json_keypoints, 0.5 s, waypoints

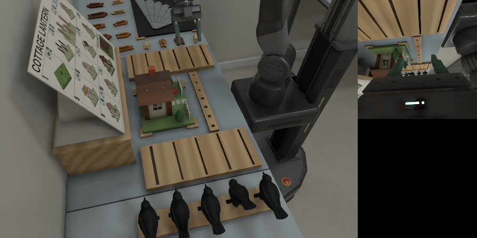R 358 -163 136, -1 62 -79, -100 -1 1, 70. Base. Camera 569 724 763, -11 -62 -77, -98 20 -2
{"arm": {"points": [360.0, -237.2, 230.6, 403.4, -162.6, 135.8, 313.2, -164.0, 136.4]}, "base": [0.0, 0.0, 0.000]}

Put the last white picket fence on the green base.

{"done": true}
